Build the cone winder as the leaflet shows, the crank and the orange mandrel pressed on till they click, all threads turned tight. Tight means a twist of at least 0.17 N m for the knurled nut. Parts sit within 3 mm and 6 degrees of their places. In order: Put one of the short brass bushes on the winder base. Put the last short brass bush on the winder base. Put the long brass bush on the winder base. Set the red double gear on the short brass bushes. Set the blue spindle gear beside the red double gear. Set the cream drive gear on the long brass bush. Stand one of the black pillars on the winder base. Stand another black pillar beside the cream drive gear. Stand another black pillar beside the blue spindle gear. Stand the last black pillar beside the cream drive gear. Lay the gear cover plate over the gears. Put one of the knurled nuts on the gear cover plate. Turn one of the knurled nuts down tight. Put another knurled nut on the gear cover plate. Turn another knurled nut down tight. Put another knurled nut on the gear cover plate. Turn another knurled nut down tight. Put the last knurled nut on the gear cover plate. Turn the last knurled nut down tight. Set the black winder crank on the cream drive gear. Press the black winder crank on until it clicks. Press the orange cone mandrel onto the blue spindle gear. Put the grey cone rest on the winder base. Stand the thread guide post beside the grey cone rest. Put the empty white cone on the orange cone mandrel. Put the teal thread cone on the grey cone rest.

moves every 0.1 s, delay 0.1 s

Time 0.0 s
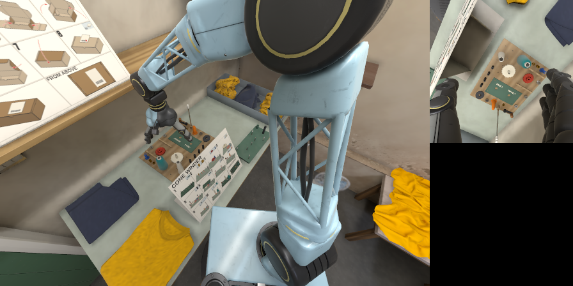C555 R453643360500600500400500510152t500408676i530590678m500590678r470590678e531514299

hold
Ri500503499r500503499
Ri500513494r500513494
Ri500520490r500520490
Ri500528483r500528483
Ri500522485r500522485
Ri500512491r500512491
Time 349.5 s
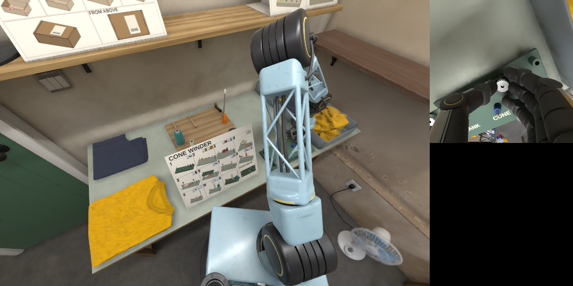C555 R621685393501600500597499477018t500481675i530513677m500522679r470513677e543544345

R500501500500547500500m500491497
R501501500500547500500t500505499i500499500e481520512
R501501500499547500500t500506498m500490497r500499500
R501501501499547499500
R501501500500547499500e484522510
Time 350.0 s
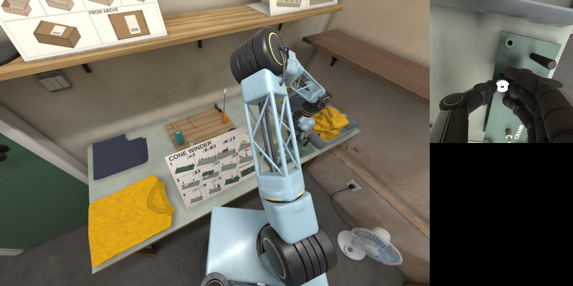C555 R622685393500600498547498412018t500481675i530514677m500522679r470513677e533554351

R501501499500547500500t500505499
R501501499500544500500t500503499m500493498r500501500
R501501500499529500500t500501499m500497499r500501500
Rt500501500m500501500
R501502500t500500499i500501500
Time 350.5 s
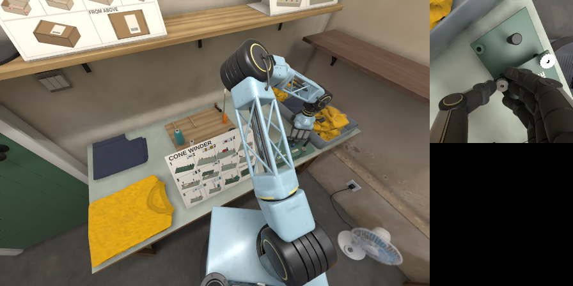C555 R622685393500600498481498402020t500479676i530514677m500523679r470513677e527563355

Rt500499500i500502500m500501500r500501500
R500501499r500502500
R500500499500500500500t500497500i500504500m500503500r500504500
Rt500494500i500508500m500504499r500508500
Rt500493500i500508501m500502499r500508501
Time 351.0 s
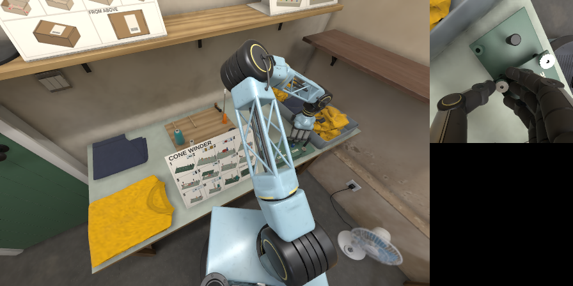C555 R622685393500600498481498402025t500477676i530517677m500525679r470516677e527563356

Rt500496500m500499499r500507501
R499500501500499500500t500499501i500503501
R499500501499494500500t500501500e499503502
R500500501497489501500i500501500
R500500500496486501500m500499500
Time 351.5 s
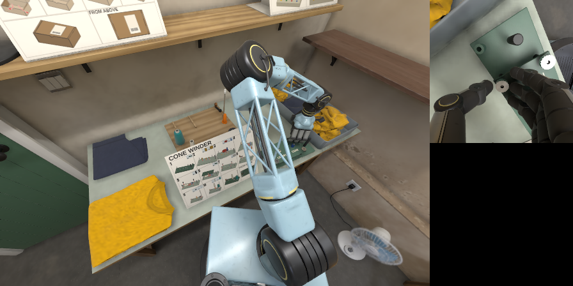C555 R622685393500600497486497401030t500473676i530524678m500525678r470524678e527564356

R500501500497485500500
R500501500497485500500
R500501501497485500500t500501500i500499500m500498500r500499500
R500501501496485499500t500505500i500495500m500494500r500495500
R499501500497486499500
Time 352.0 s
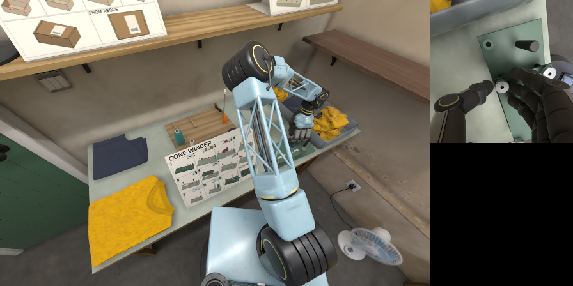C555 R622686393501600491513491401027t500473676i530524678m500524678r470524678e528564356

R499501500498492500500t500505500i500495500m500498500r500495500
R500501500499497500500t500505500i500496500m500500499r500496500
Rt500506498i500497499m500494498r500497499
R500500500t500515493i500493497m500489496r500493497
R501500500500502500500t500523488i500489495m500483494r500489495
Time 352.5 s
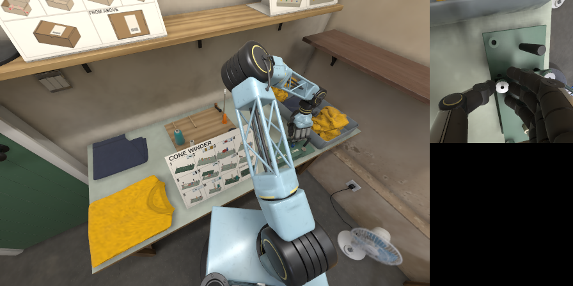C555 R622686393503599488523488403020t500479676i530517677m500522678r470517677e528564356

R501500500500508500500t500526487i500489495m500481493r500489495e498506503
R501499499500515500500t500526488i500491497m500479493r500491497
R501499498500519500500
R502500497500520500500m500476492
R502500497500521500500
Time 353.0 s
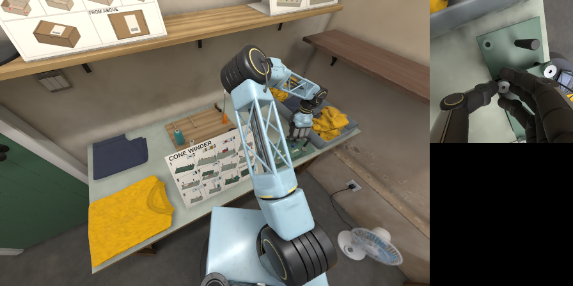C555 R622686394500599487503487401017t500483674i530504672m500524679r470504672e527567358

R502500497500520500500t500523489
R502500497500513500500t500522490i500500501m500476492
Re498503501
Rt500520491i500501501m500477492r500501501
Rt500519491r500502501
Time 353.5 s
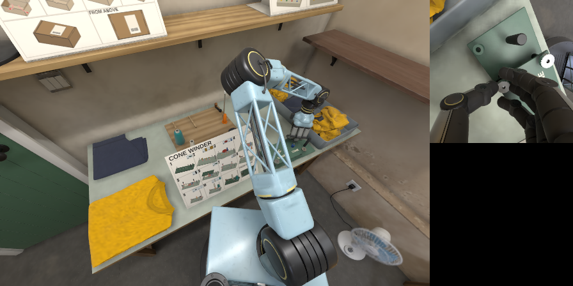C555 R622686394498599488483487402018t500483674i530504673m500524679r470504672e527569359

R501500497t500514494i500501500m500483495
Rt500505498m500494499r500500499
Rt500499500m500501500r500499499
Rr500500499
R501500498i500501500m500501500r500501500
Rt500501499m500501500r500502500
Rt500499500i500503501m500503500r500503501
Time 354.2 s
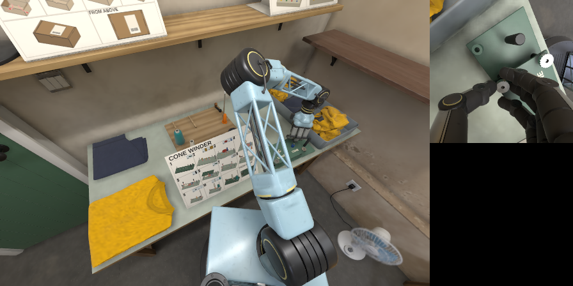C555 R622686394498599488482487402022t500480675i530505673m500525679r470505672e527569359

Rt500494500i500512502m500506499r500512503
Rt500491500i500516503m500503499r500515504
Rt500491500i500515503m500500499r500515504
Rt500496501i500510503m500497500r500510503
Rt500500501i500506502m500497500r500506502
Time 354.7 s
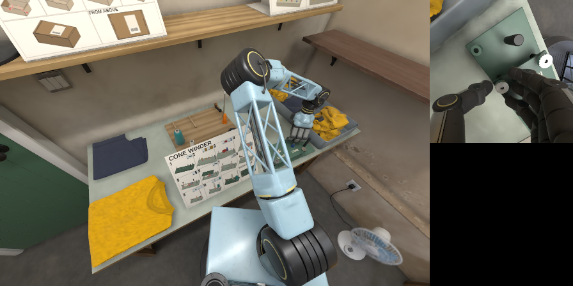C555 R622686393498599488482487402034t500471675i530521676m500529678r470520676e527569359

R500499500t500500501i500504501r500505501
R500494500
R499489500i500502500
R498489500
R495492502
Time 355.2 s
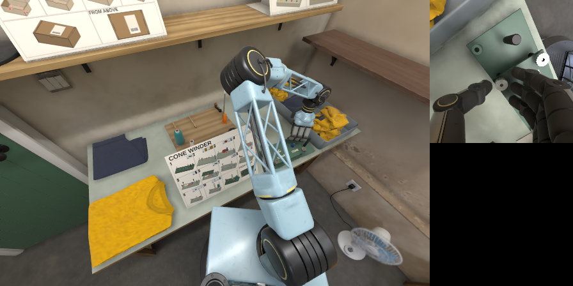C555 R622683393498599488482487403032t500471676i530526678m500526678r470526678e527568359

R488495504501498500500
R479495507501497499500
R469495510501495498500e473497489
R462495513501493498500e467498486
R455495515502491497500e463496482
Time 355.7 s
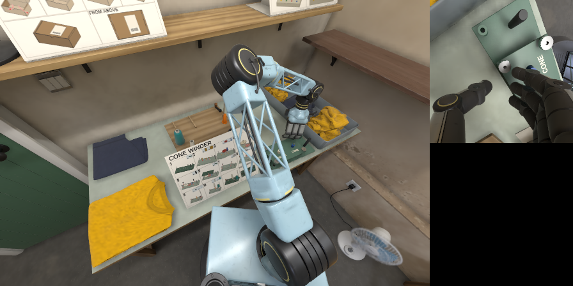C555 R612680397500599489487489401032t500471676i530526678m500526678r470527678e520566355

R451494516502490497500e462495479
R448494517502489497500e462495477
R447495518502489497500e463496476
R446494518503489497500e465497475
R446494518503489497500
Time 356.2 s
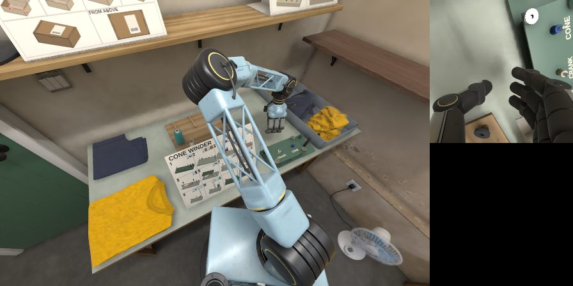C555 R586677406507600493505493400032t500471676i530526678m500526678r470527678e501563344

R447495518503489497500
R448495519503489498500
R447495519503489498500e474501479
R447495519503489498500e474503479
R447496519504489498500e476504480
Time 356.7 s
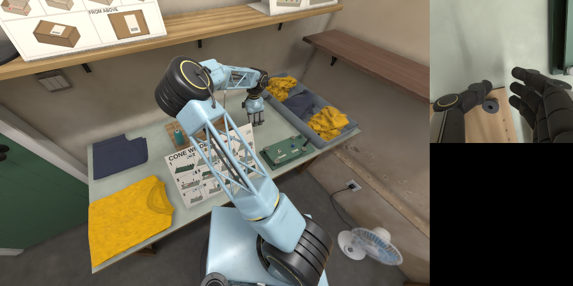C555 R558675416513599501524497403032t500471676i530526678m500526678r470527678e485563332

R449495520504489498500
R449495521504489498500
R449496522504488499500
R450497523504488499500e485507489
R451497523504488499500
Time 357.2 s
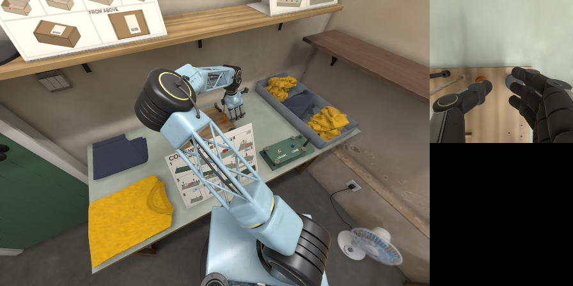C555 R532672427516598510544502410032t500471676i530526678m500526678r470527678e475565323

R450498525504488499500
R452499528504488499500
R455501531504487499500
R458503533504486500500e497514507
R465504535504485501500
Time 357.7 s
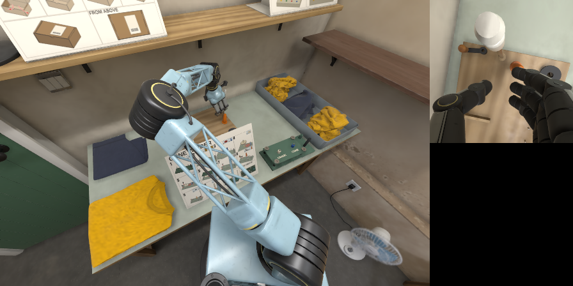C555 R507672442515597519563506422032t500471676i530526678m500526678r470527678e469570321

R474505537504485501500
R486507538503485501500
R497509537503486501500
R509510536502486501500
R518511534502487501500
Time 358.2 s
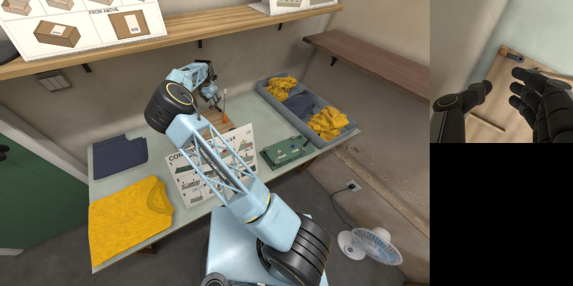C555 R498675461509596527580509441032t500471676i530526678m500526678r470527678e474577331

R522512529502490501500e523509527
R522513523501492501500e519510521
R517513516501495501500
R512512511501497501500
R508510506
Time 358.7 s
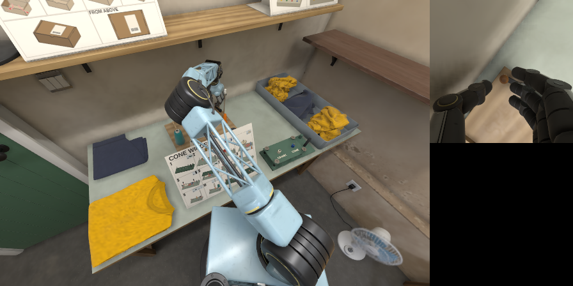C555 R507682474505596529588510454032t500471676i530526678m500526678r470527678e484583344

R505506503
R502504501
R500501500
R499500500
hold
R500501500
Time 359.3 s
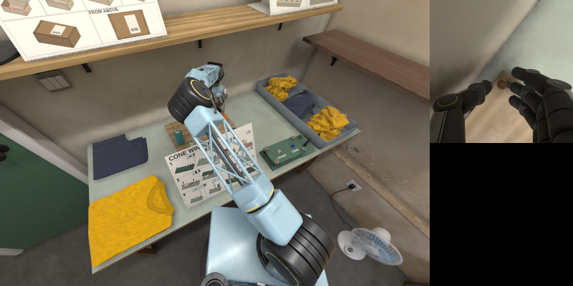C555 R508684475504596529589510455032t500471676i530526678m500526678r470527678e486584346

R500506499
R500513499
R499517499
R500518499
R500512500
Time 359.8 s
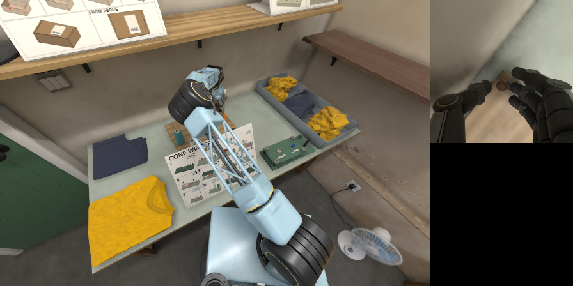C555 R508690475504596529589510455032t500471676i530526678m500526678r470527678e486586346

R501506500
R500502500
hold
hold
Rt500504500i500497500m500496500r500497500
Rt500506500i500493500m500494500r500494500
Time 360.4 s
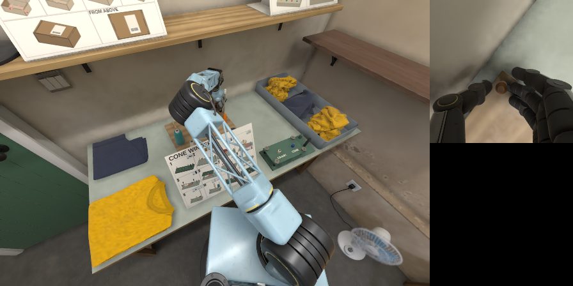C555 R508693475504596529589510455032t500471676i530526678m500526678r470526678e486588347

Ri500494500r500491500
Rt500506500i500495500m500494500r500496500
Rt500506500i500495500m500495500r500495500
Rt500504499i500498500m500497499r500499500
Rt500512495i500495498m500493497r500494498
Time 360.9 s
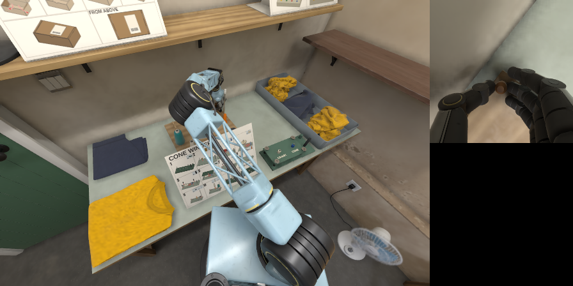C555 R508693475504596529589510455018t500478676i530518678m500520679r470519678e486588347

Rt500520491i500491496m500488495r500491496
R500498500t500518492i500492497
R500495500i500494498m500485495r500494498
R499492498500499500500t500513495m500483495
R496491495t500511496i500499500
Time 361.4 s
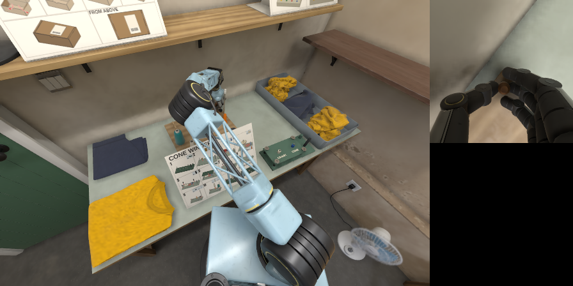C555 R508691475504596529589510455015t500484674i530510675m500523679r470509674e486587347

R492490489500498500500t500509497r500500501
R487490481500496500500t500507498i500501501m500484495r500501501e488485483
R482488472500493500500t500505498i500502501m500485495r500502501
R479485462500490500500t500504499i500503501m500487496r500503501
R483484456500487500500t500502499i500503501
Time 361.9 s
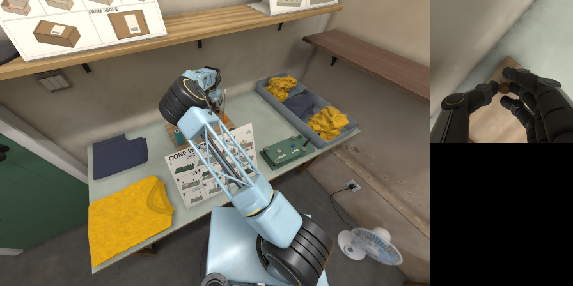C555 R501686465502595530592510462016t500484674i530510675m500523680r470510675e482580340

R489484452499485500500t500501500i500503501m500488496r500503501e497457467
R500484453499485500500r500502501
R510484454499484500500m500487496
R524484457499484500500t500504499
R534485460499484499500
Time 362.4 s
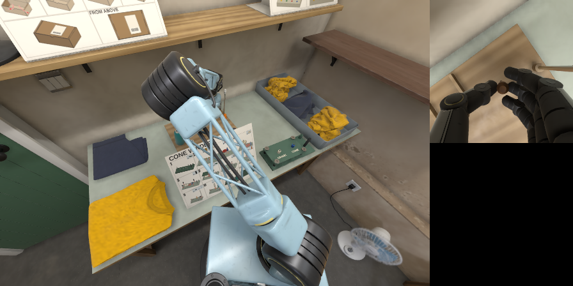C555 R500678441493595530599511488016t500481675i530513676m500521679r470513676e483556324

R542486463499484499500e536461489
R546487466499483500500i500501501m500491497e540465492
R550487469499484500500t500504499
R551488471498485500500r500501501
R551489472498485500500
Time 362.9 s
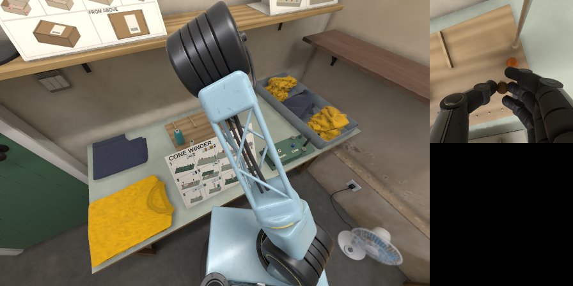C555 R522671423486595527598510517017t500481676i530514677m500520679r470513676e502535317

R551491472499485500500t500503499e539479497
R551491471499485500500i500501500m500492497r500501500e536482496
R550492469499486500500t500502499e535484495
R549493467499486500500m500493497r500501500e534485493
R547494465499486500500m500492497e532486492
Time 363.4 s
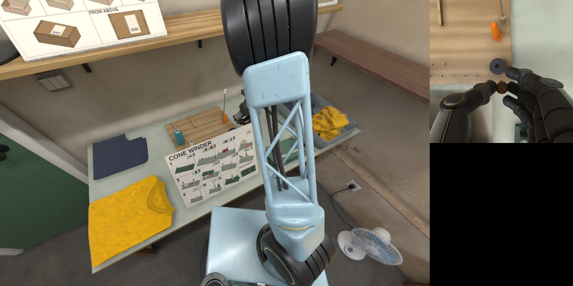C555 R547667407479595522590510542017t500480676i530515677m500520679r470514677e523524315

R544495463499486500500t500505498i500499500m500491497r500499500e530487491
R542497461499487500500t500507497e528488490
R540498458499487500500t500508497i500498499m500490497r500498499e526489489
R538499456499487500500e524490488
R535501456499488499500t500507498e522491489
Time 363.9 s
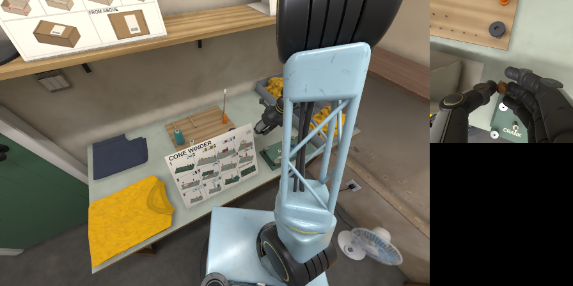C555 R569665386475595516577510563016t500480675i530514677m500520679r470513677e539517309

R532503457499489499500i500499500m500489496e519493491
R527505462499490500500t500507498m500488496r500499500e516496494
R522508468499492500500e513499499
R515511477499495500500
R510513485499497499500t500506498m500490496
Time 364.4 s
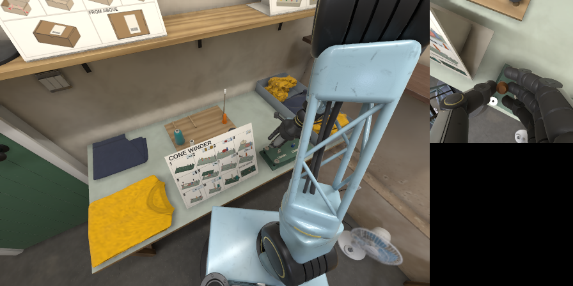C555 R583668366472595511565510576016t500481675i530513676m500520679r470512676e549514304

R505513491499498499500t500505498i500501500r500501500
R503509496t500504499m500491497
R501506499
R500503500m500489496
hold
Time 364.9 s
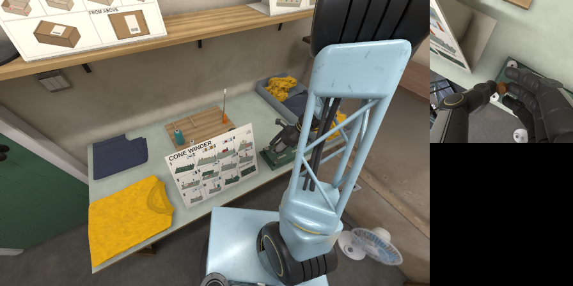C555 R585673363473596510563510577017t500481676i530514677m500520679r470513676e551515308

hold
hold
R499503499504503500500
R498506497507506499500
R499506496
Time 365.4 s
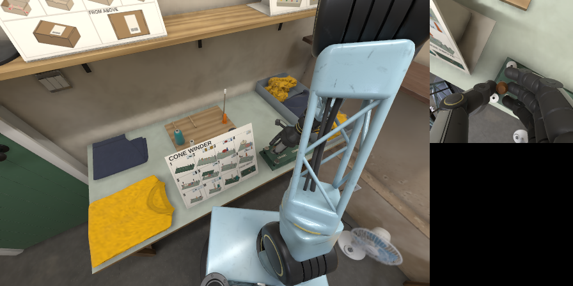C555 R584674363473595514565507576017t500480676i530514677m500520679r470513676e552515308

R500505498502502500500
R500504501
R500504500
R500505500
R500507500
